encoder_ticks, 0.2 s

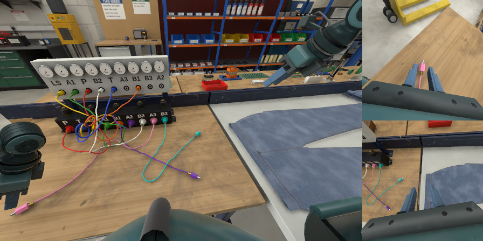R joints 117 78 -85 107 96 -88 16, 459 -372 302, 51 13 -85, 25 -97 1, 32. L joints 112 74 -125 121 78 -110 165, 306 436 72, -28 51 -81, 87 49 1, 26. Torso joints 337. Base. Camera 114 -12 456, 77 -11 -63, -15 -99 0
3377,2936,1086,3270,3139,1049,2235,32,3320,2893,627,3428,2937,802,3920,26,337,0,0,2048

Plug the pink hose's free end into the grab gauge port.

3376,2937,1085,3271,3138,1050,2235,32,3291,2895,619,3417,2924,827,3936,26,337,0,0,2048
